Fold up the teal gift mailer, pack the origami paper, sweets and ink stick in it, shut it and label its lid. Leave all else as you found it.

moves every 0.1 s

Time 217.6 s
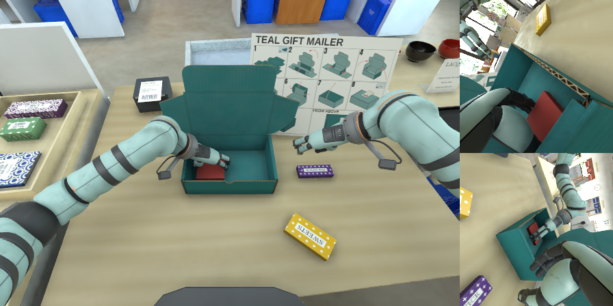C553 R550608333500593538400500500030t512518605i518561605m503561605e617586265 L486634338500597526400500499079t513507604i517416605m503416606e409598281 E500545

Lt500501500i500498500m500498500
Lt500501500i500498500m500497500
Lt500502499i500498499m500497500
Lm500497500
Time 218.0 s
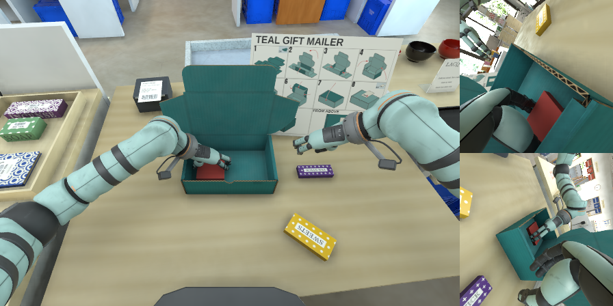C553 R550608333500593538400500500030t512518605i518561605m503561605e617586265 L486634338500597526400500499081t513509604i517414605m503413606e409598281 E500545

hold
hold
Li500496499
hold
hold
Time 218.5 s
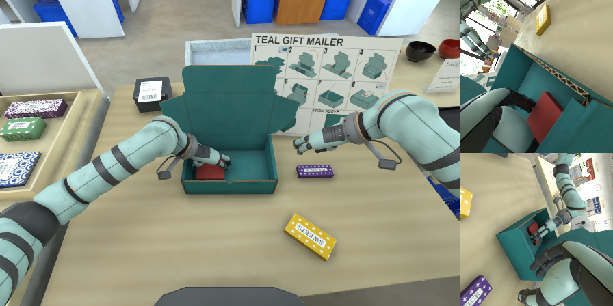C553 R550608333500593538400500500030t512518605i518561605m503561605e617586265 L486634338500597526400500499081t513510603i517413605m503412606e409598281 E500545

hold
Lm500499500
hold
Lt500501500
Lm501499500
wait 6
